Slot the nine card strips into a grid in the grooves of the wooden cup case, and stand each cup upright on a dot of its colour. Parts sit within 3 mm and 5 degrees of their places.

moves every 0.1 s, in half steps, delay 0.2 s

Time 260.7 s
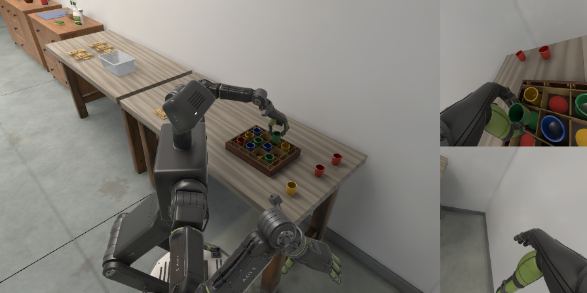C538 R554680355501600500600499505096t515488623i521606624m504606625r487607622l472604602e481682325 L570729567500600500400500504038t516481625i524429626m506429626r490458557l478459553e474679593

L500536500500500500500
L500528500
L500518500
L500508500
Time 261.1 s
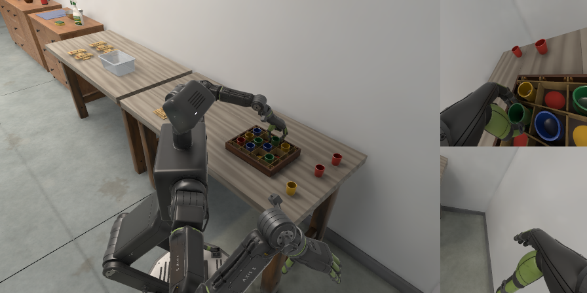C538 R554680355501600500600499505096t515488623i521606624m504606625r487607622l472604602e481682325 L570737567499600500400499504038t516481625i524429626m506429626r490458557l478459553e474680593

hold
hold
hold
Lt500497500i500502500m500501500
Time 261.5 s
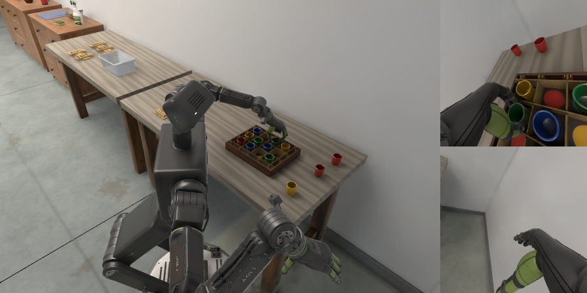C538 R554680355501600500600499505096t515488623i521606624m504606625r487607622l472604602e481682325 L570738567499600500400499504038t516482625i524429626m506429626r490458557l478459553e474680593

L500500500500498500500t501500500i500500501m500501500
Lt500502500i500498500m500498500
L500500500500498500500t500504500i500496500m500495500
L500498500500498500500t500510500i500488499m500487500r500500502l500500502
L500496500500498500500t500518499i500480499m500475499r500500503
L501488502t500513499i500480499m500473498r500500504l501503503
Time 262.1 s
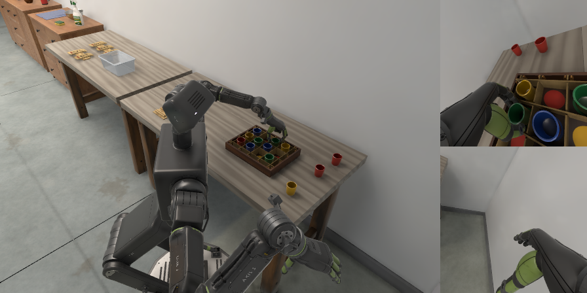C538 R554680355501600500600499505096t515488623i521606624m504606625r487607622l472604602e481682325 L570738567499600500400499503043t516485625i524426626m506427625r490458558l478459553e474680593

L504478499i500485499m500481498r500502506l501502503
L512458487i500497500m500499500r500502504l500500503
L524448472m500506501r500502503l500500503
L545458449i500503500r500500502
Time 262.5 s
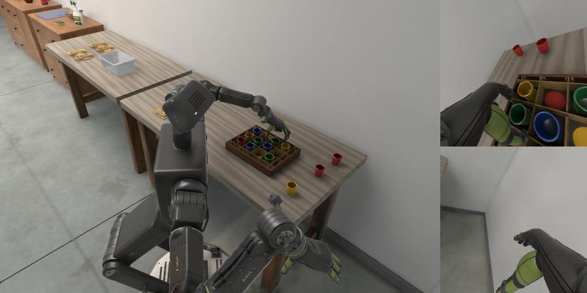C538 R554680355501600500600499505096t515488623i521606624m504606625r487607622l472604602e481682325 L570734567499600500400499502082t515499624i524405625m506400624r490459563l479461556e475680593

Re499500498 L563478432e584484486
L572490423i500501500l500500501e592484479
L572494423e595484469
L570500423502502499500
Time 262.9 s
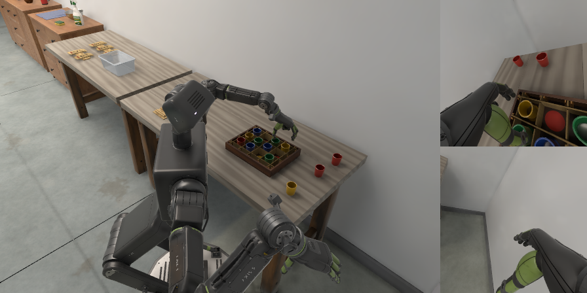C538 R554680355501600500600499505096t515488623i521606624m504606625r487607622l472604602e481682325 L581727555499600500400499502077t516499624i524408625m506406625r490460566l479461559e492677590

L570498423501502497500
L569502422
L566506425
L561506433
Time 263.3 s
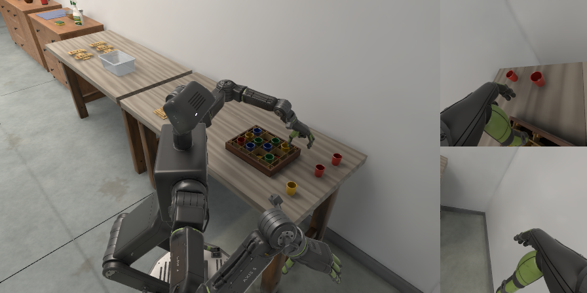C538 R554680355501600500600499505096t515488623i521606624m504606625r487607622l472604602e481682325 L597727537499600500400499503077t516499624i524407625m506407625r490459566l478461559e512675580

L552506443
L531512463e535498468
L513514484
L503508497
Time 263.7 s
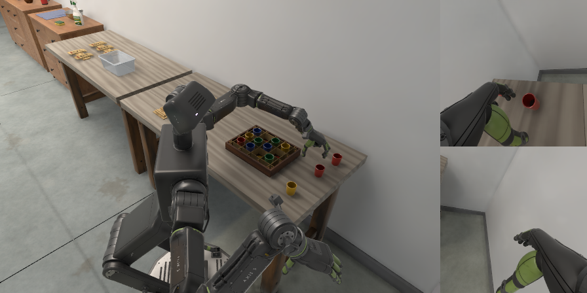C538 R554680355501600500600499505096t515488623i521606624m504606625r487607622l472604602e481682325 L610729523499600500400499503077t516499624i524407625m506407625r490459566l478461559e525676570

L498502501499500498500
L499498503
hold
hold
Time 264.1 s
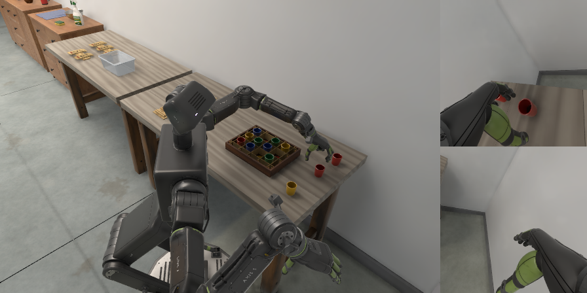C538 R554680355501600500600499505096t515488623i521606624m504606625r487607622l472604602e481682325 L611731522500600500400500503077t516499624i524407625m506407625r490459566l478461559e525676570

hold
L496498501
hold
hold
L496496501
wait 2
L507500495
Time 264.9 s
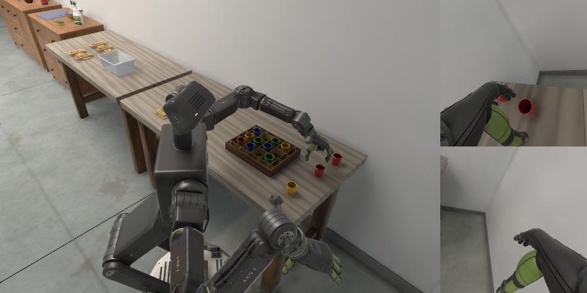C538 R554680355501600500600499505096t515488623i521606624m504606625r487607622l472604602e481682325 L610731522500600500400500503077t516499624i524407625m506407625r490459566l478461559e525676570

L515500488
L519502482
L518502485
L509500490
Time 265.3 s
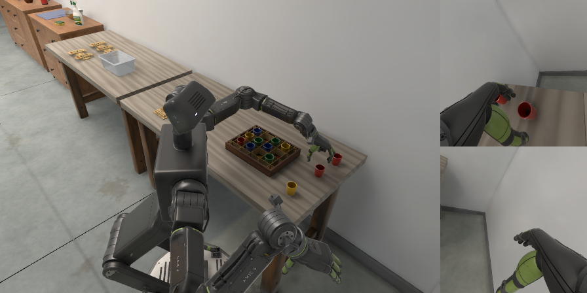C538 R554680355501600500600499505096t515488623i521606624m504606625r487607622l472604602e481682325 L613731519500600500400500503077t516499624i524407625m506407625r490459566l478461559e528676567

hold
hold
hold
hold
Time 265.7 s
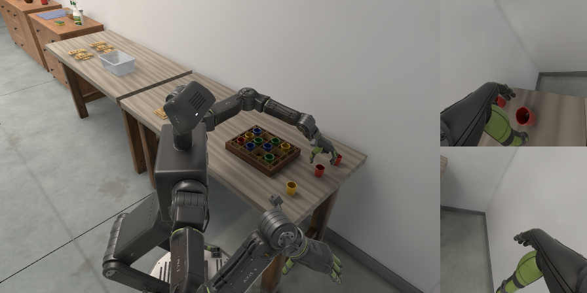C538 R554680355501600500600499505096t515488623i521606624m504606625r487607622l472604602e481682325 L615731518500600500400500503077t516499624i524407625m506407625r490459566l478461559e529676565

hold
L499508503t499486500i500513500m500512500
L499518504
L499530504t500486500i500512500m500512500
L499536503t500489500i500512500m500512500
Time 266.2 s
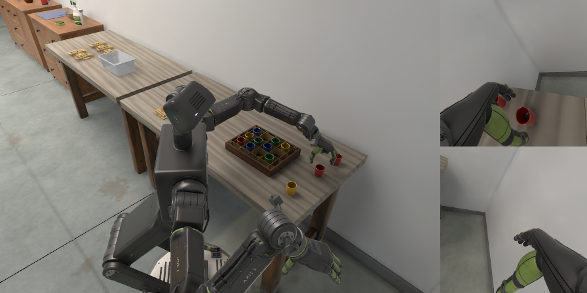C538 R554680355501600500600499505096t515488623i521606624m504606625r487607622l472604602e481682325 L615733518500600500400500503064t515493624i524414625m506413625r490459566l478461559e529677565

L498532501t500491500i500510500m500512500
L498522501t500499500i500501500m500501500
L498512501t501495500i500501500m500500499r500500497l501500498
Lt501494499
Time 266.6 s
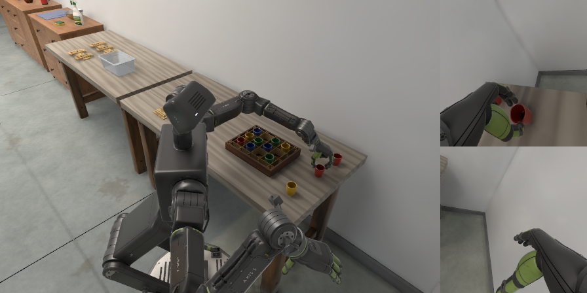C538 R554680355501600500600499505096t515488623i521606624m504606625r487607622l472604602e481682325 L615740518500600500400500503039t515481624i524427625m506427625r490459566l478461559e529681565

L499498503t501494499i499504499m500503499r500500497l501500497
Lt500494499i499505499m500503500r500500497
Ll500500498
Lr500500497l500500498
